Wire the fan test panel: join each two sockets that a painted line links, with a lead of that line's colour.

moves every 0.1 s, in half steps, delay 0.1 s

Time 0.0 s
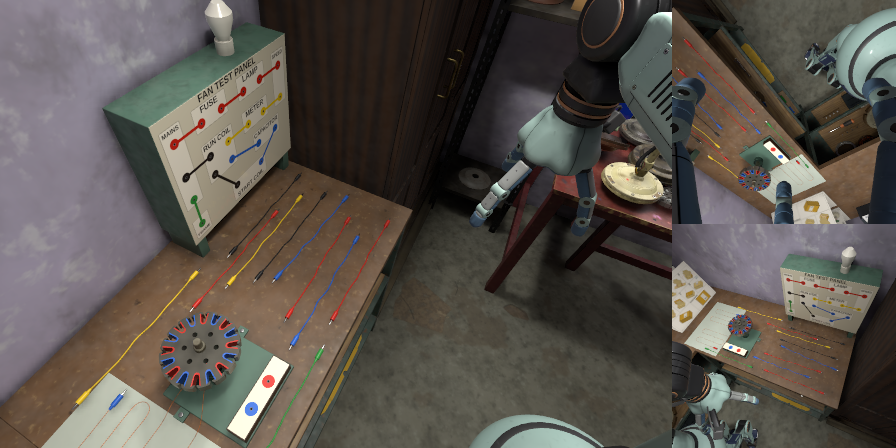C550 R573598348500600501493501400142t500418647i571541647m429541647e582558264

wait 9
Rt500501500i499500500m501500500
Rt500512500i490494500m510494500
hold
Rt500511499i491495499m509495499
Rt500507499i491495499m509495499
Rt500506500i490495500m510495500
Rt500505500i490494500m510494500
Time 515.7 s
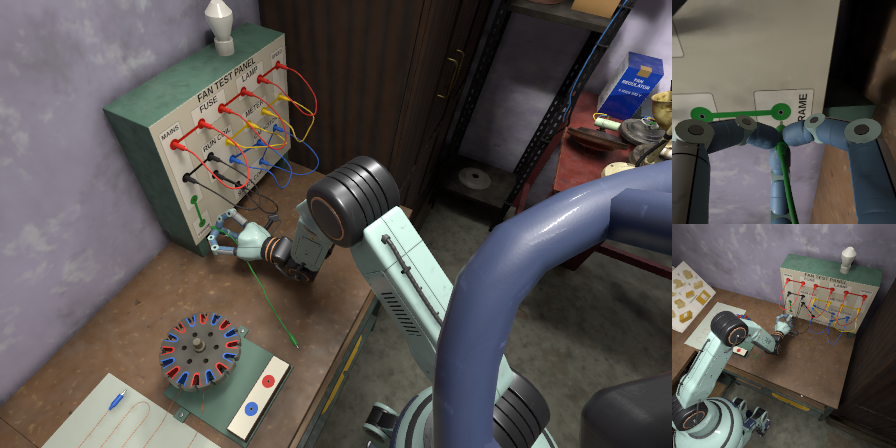C550 R435684398409509540487586451007t500487628i510502631m489502631e511599344

hold
Rt500504497
Ri492496494
R502498502
hold
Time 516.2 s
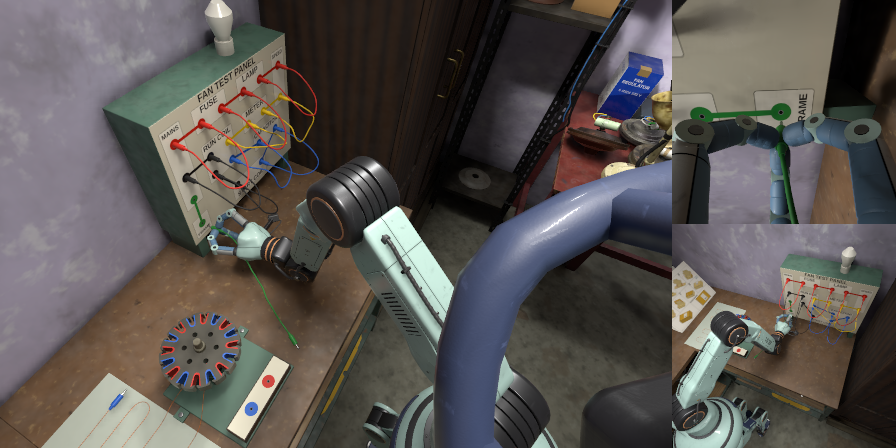C550 R435684398409509540487586451007t500487628i510502631m489502631e511599344

hold
hold
R494502501503502504500
R490504504505502507500
R489506506506502509500
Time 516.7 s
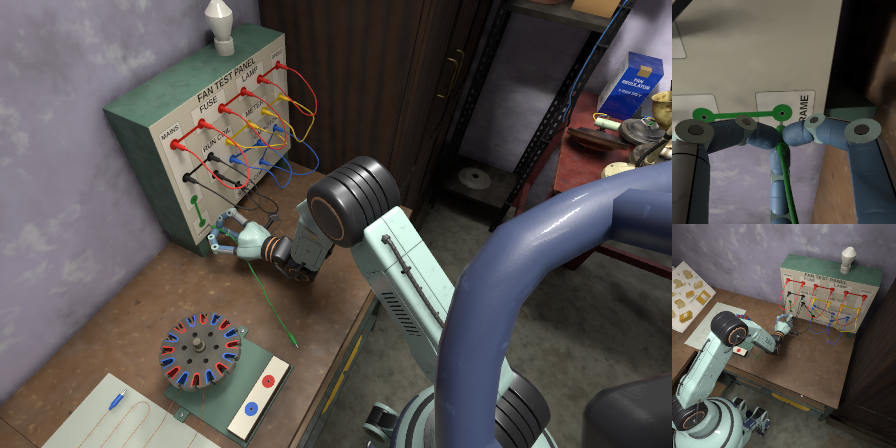C550 R434684398409507541485587452007t500487628i510502631m489502631e510601345

R488506504503502508500
R487502504503502506500
R485500507
R487500506
R489500506i493495495m508496496
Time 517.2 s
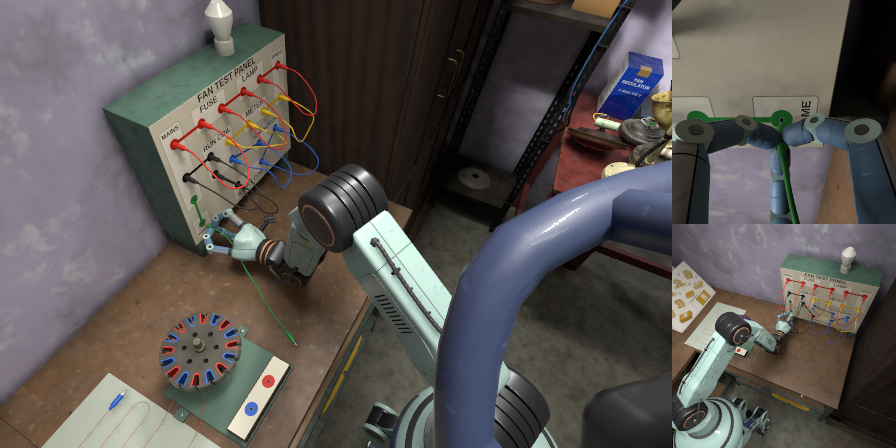C550 R431685400409501542480587455007t500487628i510502631m489502631e507605346

hold
hold
hold
R493500505t500509493i486492488m513493489
R489500506t500513490i481490482m519490483
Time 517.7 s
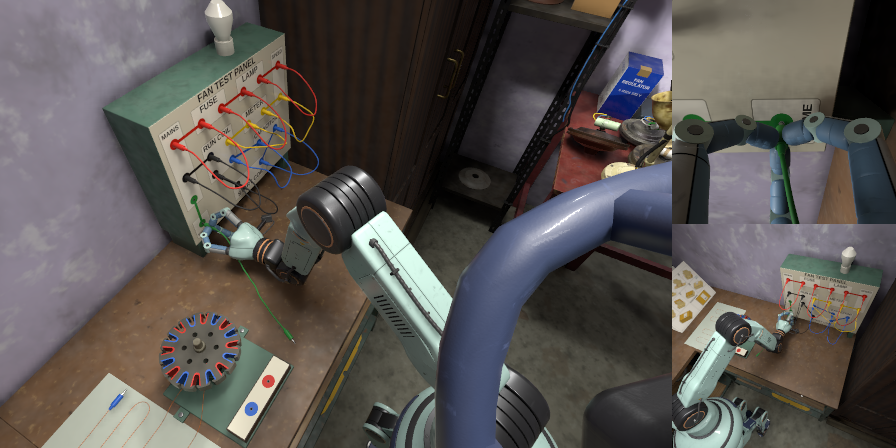C550 R430685400409501542480587455007t500486628i510502631m490502631e507605346

R487500506i480489482
R485500509t500513490m519489482
R484498511
R482500511
R481500509
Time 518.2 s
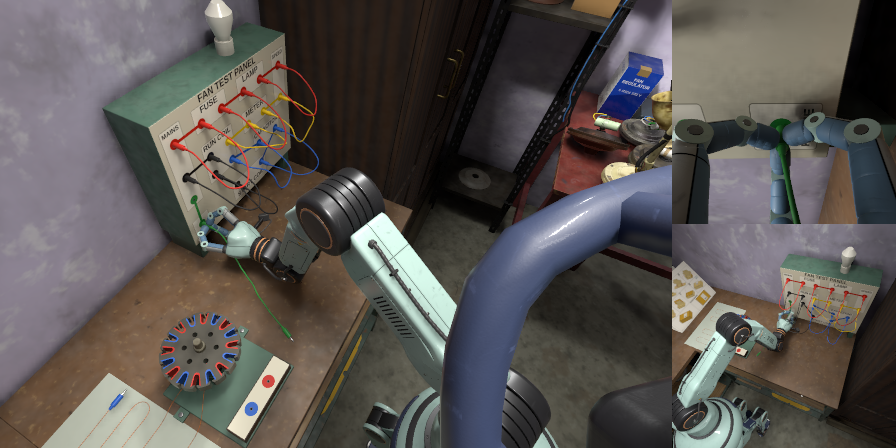C550 R427685401409501542480587455007t500487628i510502631m489502631e506606346

R480500511t500511494i478491480m522491480
R480500511
hold
hold
R491500506t500506497i487495491m513495491
R500500500t500500499i500500501m500500501
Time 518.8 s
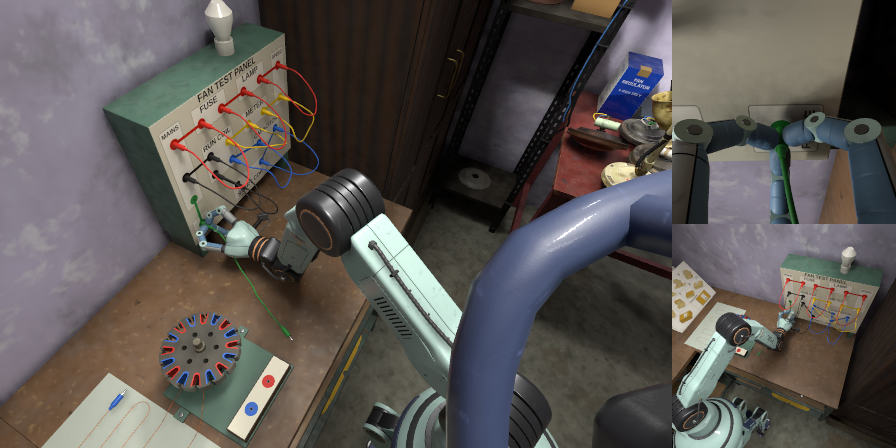C550 R427685401410501543480587455007t500487628i510502630m489502630e506606346

R500500500t500498499i502501500m498501500
R500500500t500497499
Rt500498500
R504500497498500498500
R524498488495502495500t500497502i506505501m494505501
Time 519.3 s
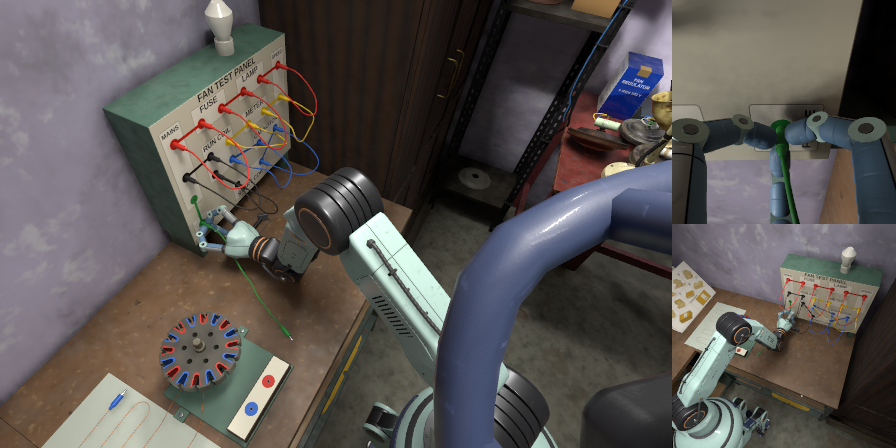C550 R427685401409501542480587455012t500484627i512503630m488503630e507605345

R550494474492504491500t500496504i506506502m494506502
R575488461490506489500t500496504i505506502m495506502
R586486456490504486500t500497503i503504501
R586484454494496475500m499502501
R582480456500486464500t500499501
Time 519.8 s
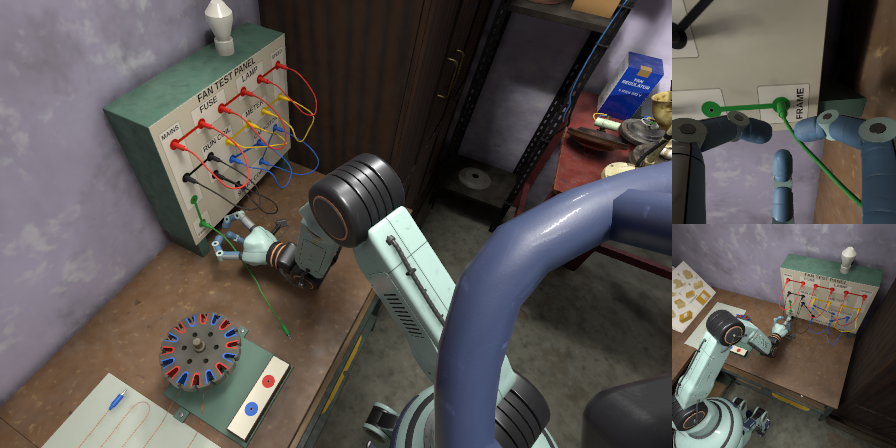C550 R444683393412515545488585449025t500479631i518509632m482509632e516590340

R570480460509476454500
R561482466518468448500
R554486469526464447500
R548486470530462448500
R544486473532462450500
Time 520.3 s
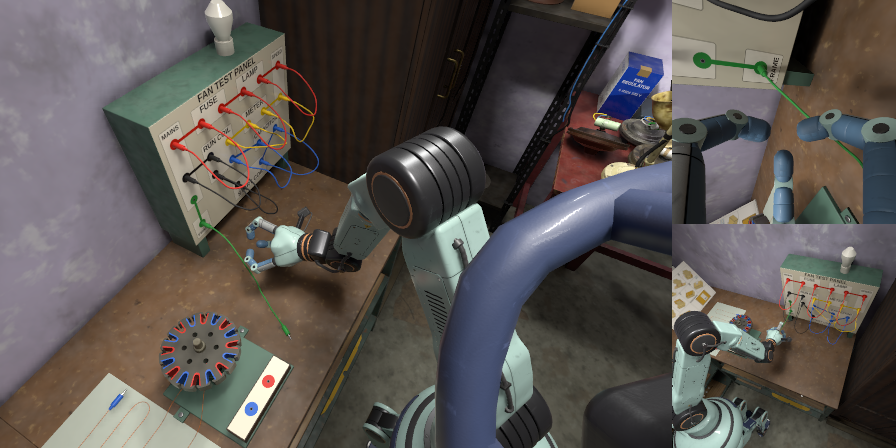C550 R462679382417547529537586466026t500479632i519510632m482510633e533572327

R540488473535462454500
R538490473536458458500
R536490474536458460500
R534490474536456462500
R534490472535452464500
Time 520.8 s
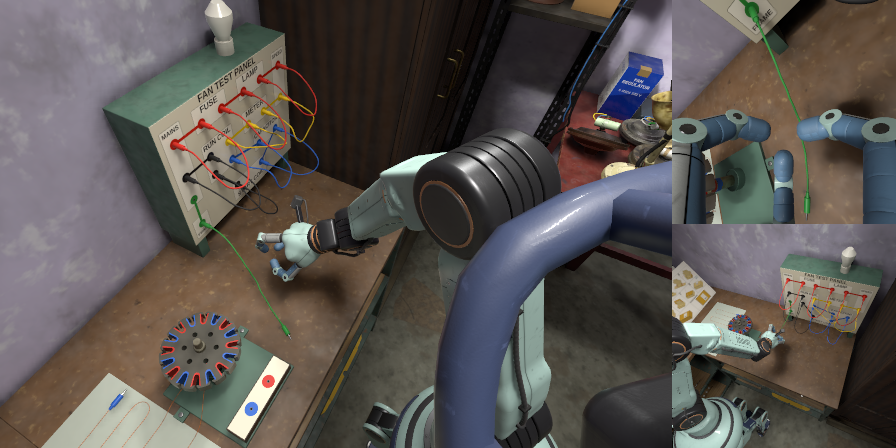C550 R473677375432570521573567515026t500479632i519510632m482510633e541564314

R536492472533450468500
R536492472532448470500
R536492472530446473500
R538492472528444473500
R538494470522442474500
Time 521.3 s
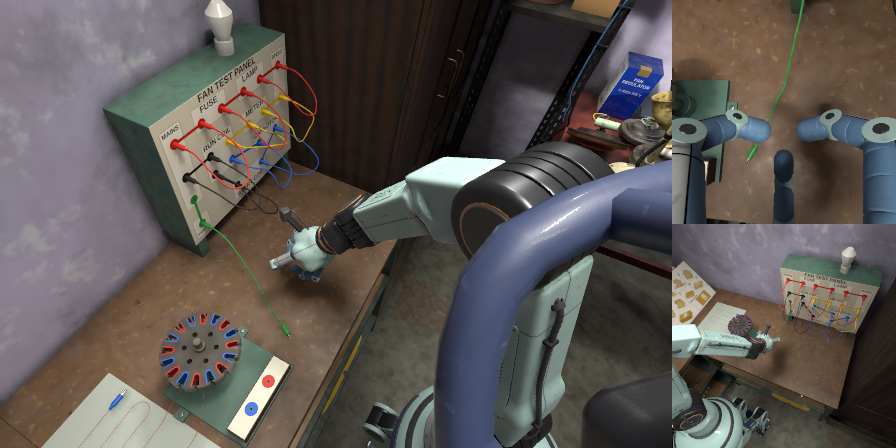C550 R484675367445582515567532567026t500479632i519510632m482510633e547560304

R536498470516440475500
R531506469510440476500
R525514469504436475500
R510526476498436474500
R495534483496438474500
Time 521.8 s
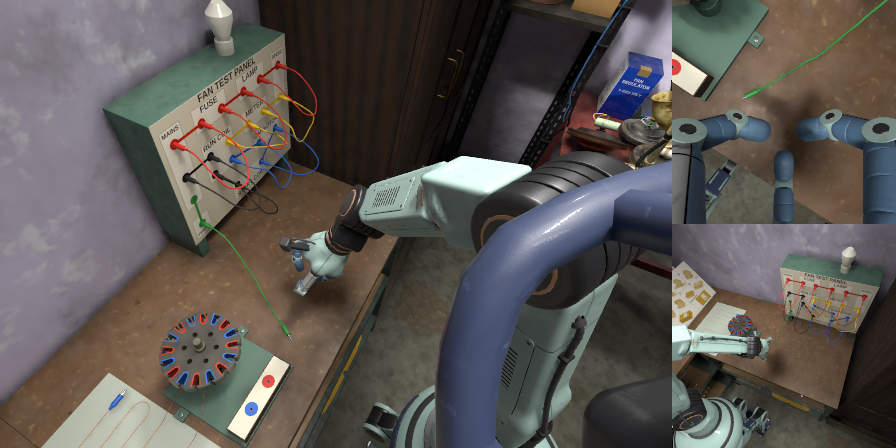C550 R493676358461592498522511597026t500479632i519510632m482510633e546560305

R486538488494438475500
R480540491492436475500
R476542492492436475500
R474544490494436473500
R472544488494438473500
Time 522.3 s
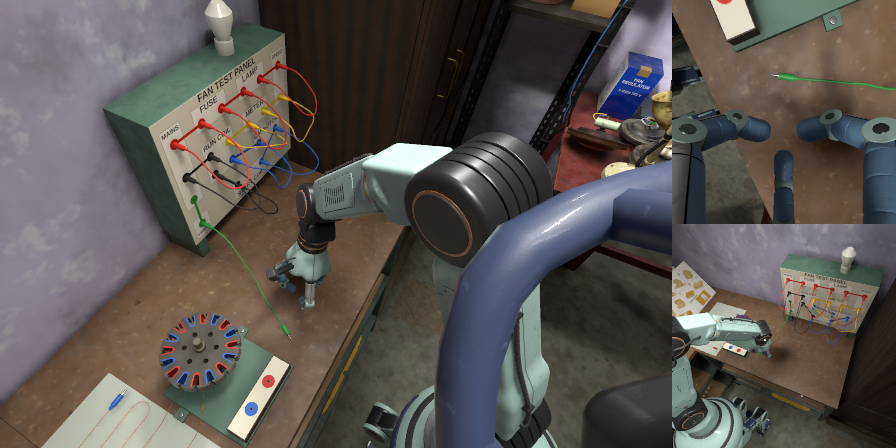C550 R489687355492597478467518593026t500479632i519510632m482510633e531569319

R469546487494442475500
R469548485495456481500
R468550481495470485500
R470548479494482491500
R472544480495490497500
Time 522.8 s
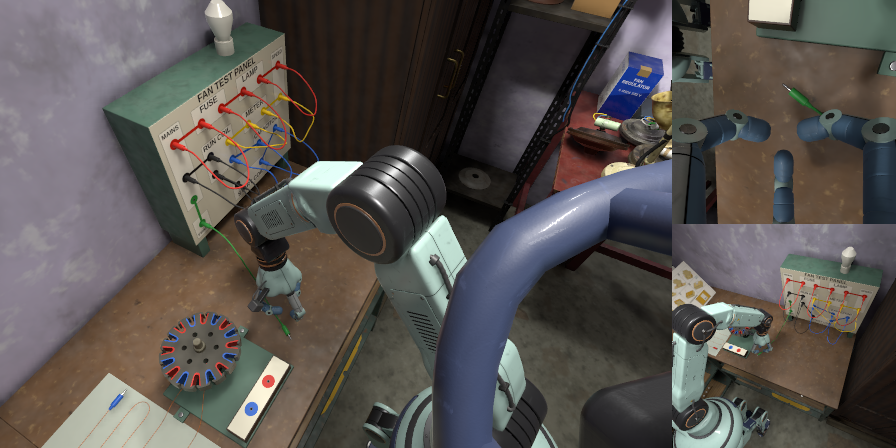C550 R482700351522595476437532571026t500479632i519510632m482510633e514582326

R484526488498496498500
R495508497
hold
hold
R504514497498508502500
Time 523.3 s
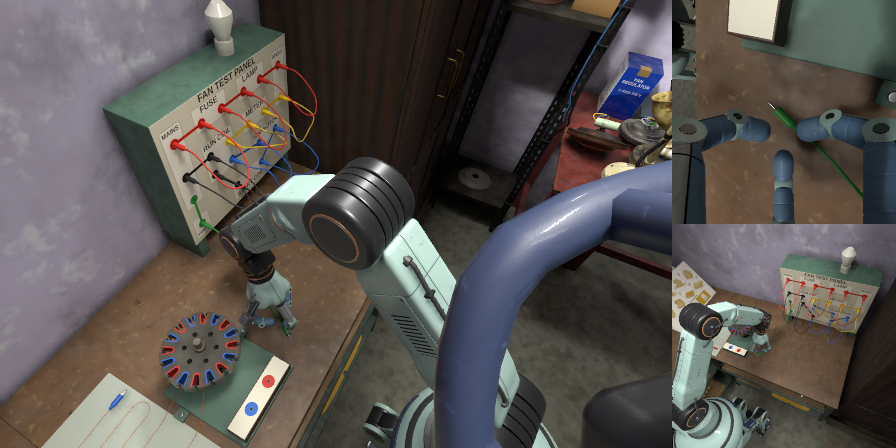C550 R479705348524594475436534568026t500479632i519510632m482510633e511584326

R507528495498516502500
R511532494500520500500
R511532492500520500500
R505526495500512500500
R502520498
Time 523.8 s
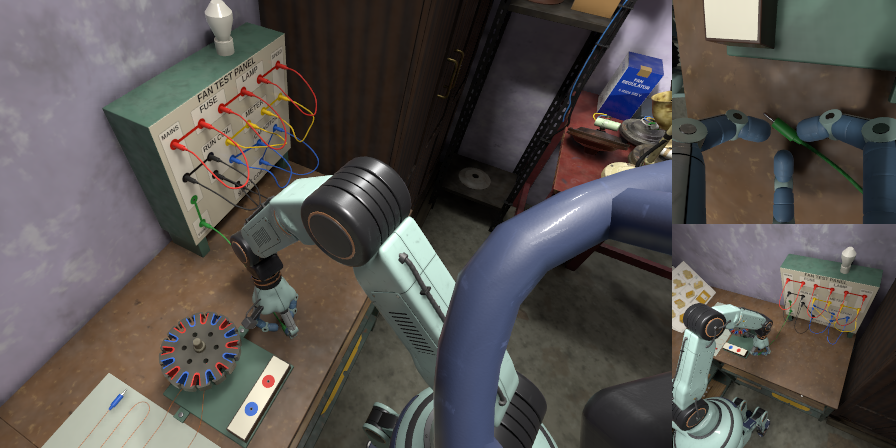C550 R481712347519594471446535577026t500479632i519510632m482510633e510587329

R500512500
hold
Rt500505500i496499501m504499501
hold
Ri496499501m504499501
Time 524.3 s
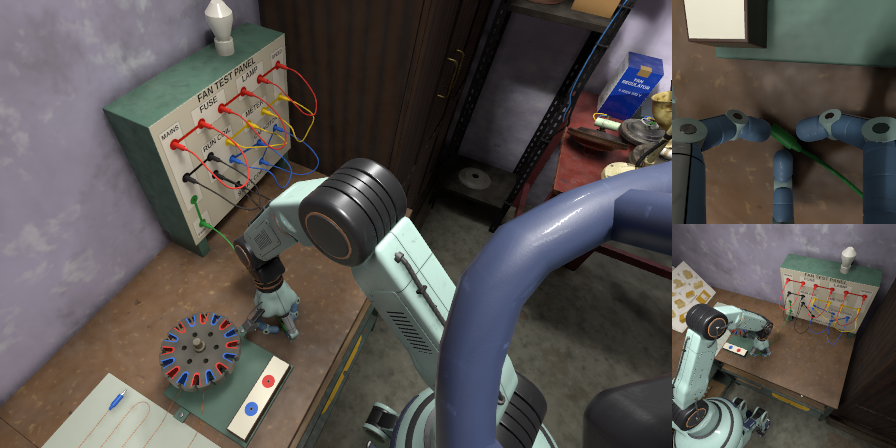C550 R481714347519594472446534577022t500481632i517509632m483509632e509588330

Rt500498500i496498500m504498500
Ri496498500m504498500
Ri496498500m504498500
Ri496499501m504498501
Rt500501500i499500500m501500500
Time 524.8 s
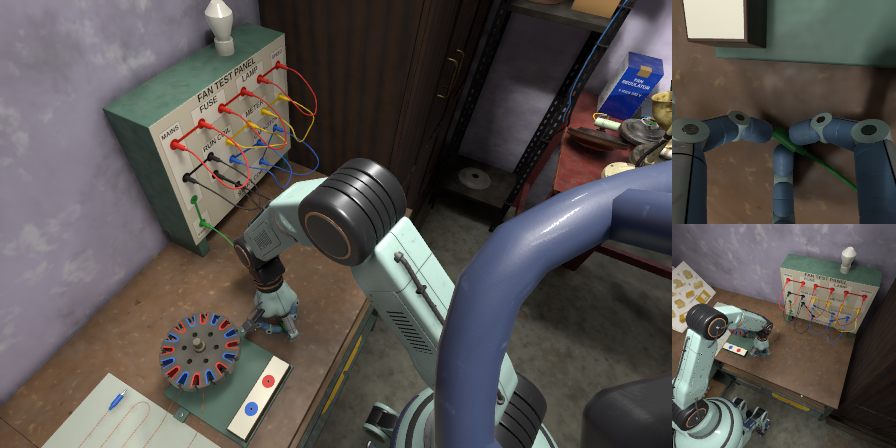C550 R481714347519594471446534577015t500480632i512506632m489506632e509588330

Rt500504499i497499498m503499498
Ri496499497m503499497
Rt500504499i495498497m505498497
hold
hold
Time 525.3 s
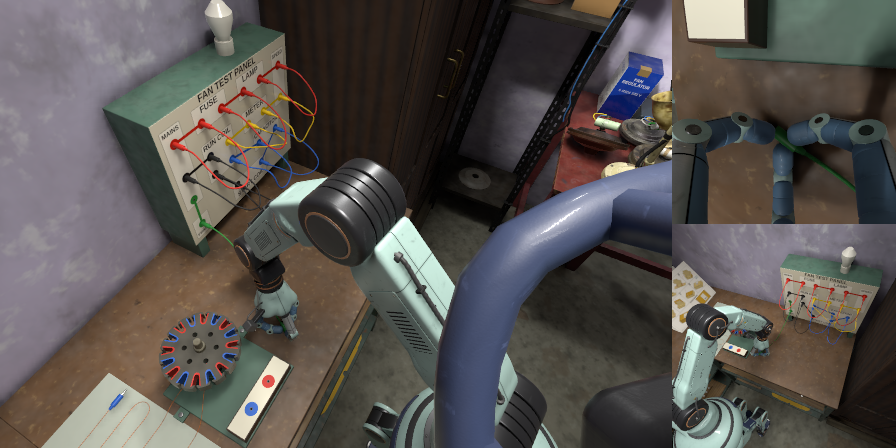C550 R481714347519594471446534577012t500483632i511506632m489505632e509588330

hold
R500486500503502504500
R500470500503508506500
R502460500506520509500
R500458502506536511500
R497456505506550513500m505499497
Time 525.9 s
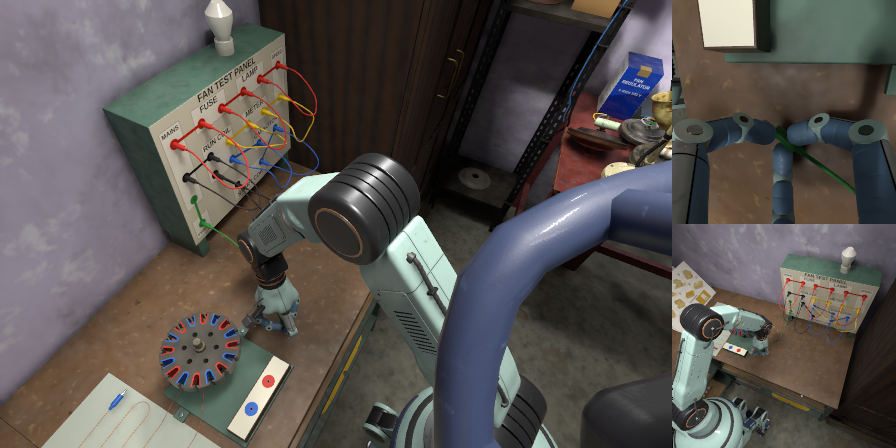C550 R481708347511596473453529583011t500484632i512505632m489505632e516581326

R491456508505560515500
R489460510503564516500
R486464512503566516500
R482468515501568516500i495499498
R480472515498566514500
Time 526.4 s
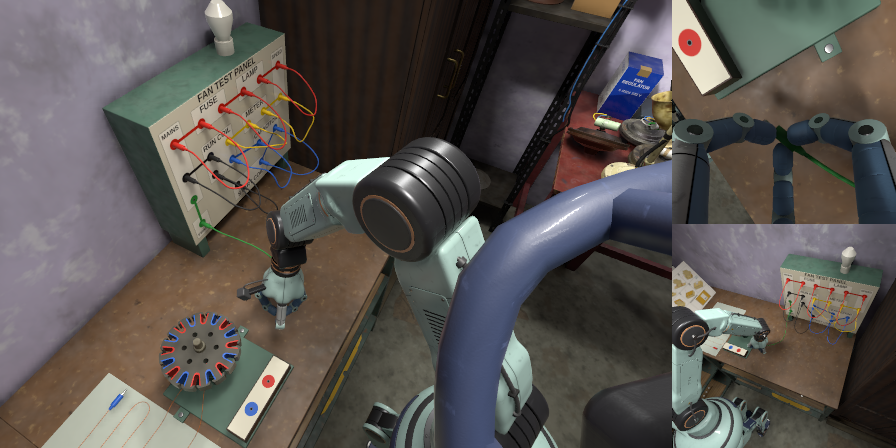C550 R477697349482596478504523597011t500484632i512505632m489505632e527571320

R480476515494566513500i495499497
R476478516492566513500
R475480518490566512500
R475482518488566512500
R477484518484564513500
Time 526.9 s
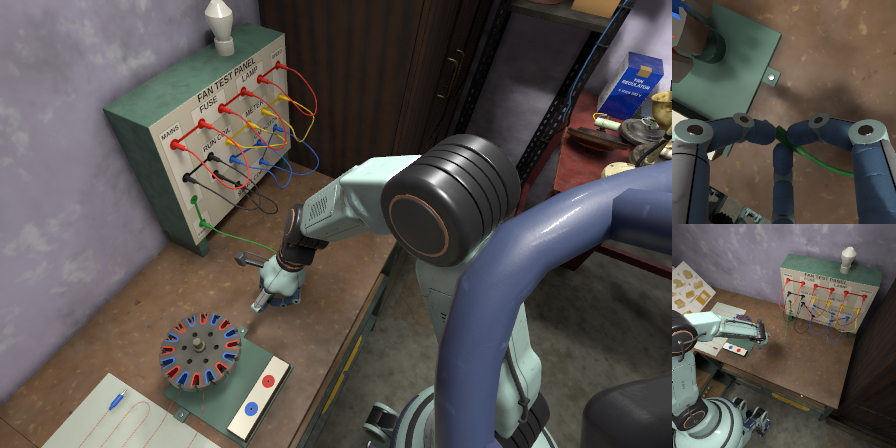C550 R470690354460591490557533575011t500484632i511505632m489505632e532568317

R475484518482564513500
R475484518478564514500
R475484518476562514500i495500497
R475484518474560516500
R474486516472558517500
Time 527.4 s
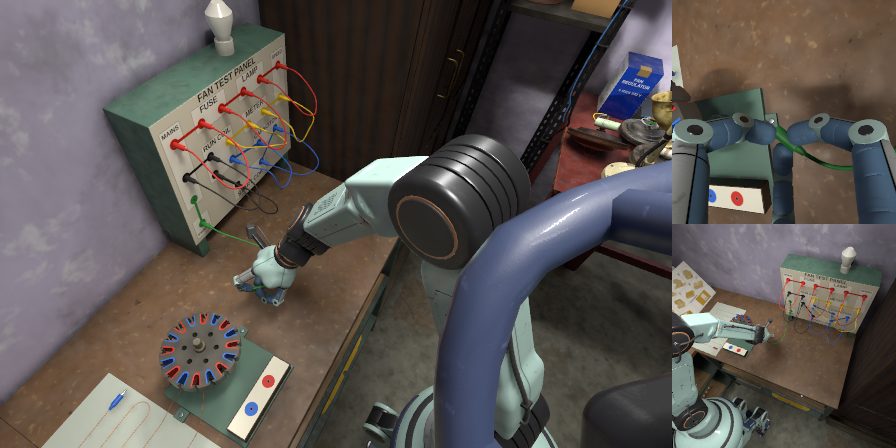C550 R463686360446584500582553523011t500484632i511506632m489505632e533567316

R475486518468558517500
R475484518467556520500m505499498
R475484518465554520500
R475484518463552520500m505499497
R475486518463550522500
